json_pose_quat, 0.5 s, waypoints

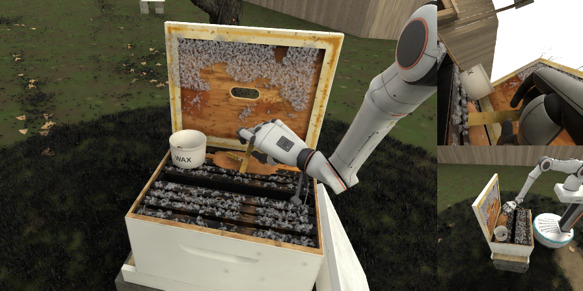R 751 327 715, 64 54 -54, 0 71 71, 18, tips 25 38 154, 24 94 157, 9 62 105, -14 58 91, -31 56 83. Camera -20 262 1220, 82 17 -55, 22 -98 2
{"arm": {"position": [0.751, 0.327, 0.715], "rotation": [0.316, 0.128, 0.869, 0.359], "gripper": 0.018, "thumb": [0.025, 0.038, 0.154], "index": [0.024, 0.094, 0.157], "middle": [0.009, 0.062, 0.105], "ring": [-0.014, 0.058, 0.091], "little": [-0.031, 0.056, 0.083]}}

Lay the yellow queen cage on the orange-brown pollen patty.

{"arm": {"position": [0.730, 0.298, 0.732], "thumb": [0.025, 0.039, 0.154], "middle": [0.009, 0.062, 0.106], "ring": [-0.014, 0.057, 0.093], "little": [-0.030, 0.055, 0.084]}}
